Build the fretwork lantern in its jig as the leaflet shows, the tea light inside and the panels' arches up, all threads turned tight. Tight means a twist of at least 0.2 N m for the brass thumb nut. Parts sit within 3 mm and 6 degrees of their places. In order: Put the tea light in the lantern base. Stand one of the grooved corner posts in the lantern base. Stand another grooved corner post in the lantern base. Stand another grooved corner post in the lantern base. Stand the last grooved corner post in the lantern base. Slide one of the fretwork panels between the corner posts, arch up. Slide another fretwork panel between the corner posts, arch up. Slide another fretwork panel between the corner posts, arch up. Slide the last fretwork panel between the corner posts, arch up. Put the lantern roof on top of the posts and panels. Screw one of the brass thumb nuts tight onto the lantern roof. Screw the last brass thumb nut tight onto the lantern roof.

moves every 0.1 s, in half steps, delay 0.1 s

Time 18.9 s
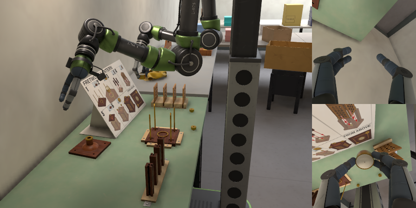C523 R477617636500600500556500583035t500474645i512525646m488526647e566567618 L426585465456587478530491405060t500539646i512463646m488463646e524568515

B480536500
B475543500
B472549500
B469553500
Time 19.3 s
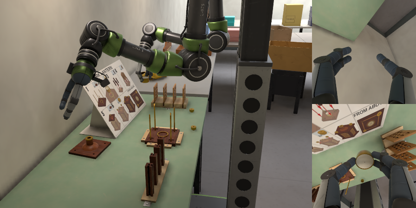C523 R483616617500600500556500583035t500474645i512525646m488526647e571567602 L431586446456587478530491405060t500539646i512463646m488463646e529568499

B467556500
B466558500
B466559500
B467557500
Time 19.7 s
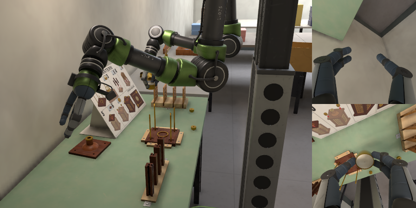C523 R490616590500600500556500583035t500474645i512525646m488526647e579567576 L439586419456587478530491405060t500539646i512463646m488463646e536568472

B468555500
B471551500
B474545500
B478538500
